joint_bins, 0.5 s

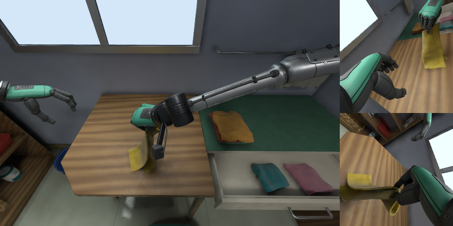R joints 112 23 -121 117 43 -32 48, 420 84 989, 36 1 -93, 28 95 12, 0, tips 16 35 125, 17 50 124, 7 45 63, -10 43 56, -22 42 51. L joints 39 89 -40 95 133 -60 -55, 445 376 1042, 1 -26 -97, -65 73 -20, 60, tips 15 -9 125, 21 -84 125, 4 -84 125, -13 -84 121, -28 -87 109. Torso joints 316. Base. Head 0 41. Camera 109 0 1376, 71 0 -70, 0 -100 0

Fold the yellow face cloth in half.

129 141 109 130 119 155 113 0 128 128 128 128 128 128 128 128 128 128 128 128 128 128 128 128 128 128 128 128 128 128 159 128 128 128 128 128 128 128 128 128 128 128 128 128 128 128 128 128 128 128 128 128
